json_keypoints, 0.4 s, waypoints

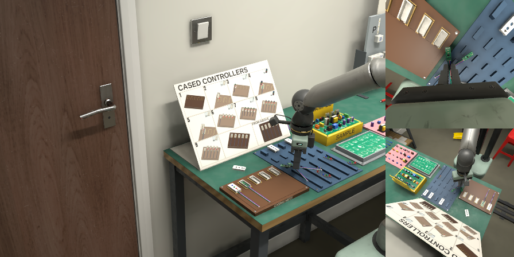R 383 105 40, 4 1 -100, 67 -74 2, 6. Camera -548 1130 857, 74 -50 -45, -56 -83 -2
{"arm": {"points": [379.0, 103.5, 159.5, 374.6, 114.4, 39.4, 391.9, 95.4, 39.8]}}

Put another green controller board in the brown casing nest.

{"arm": {"points": [382.5, 217.3, 162.6, 386.3, 227.8, 42.7, 389.4, 208.0, 42.7]}}
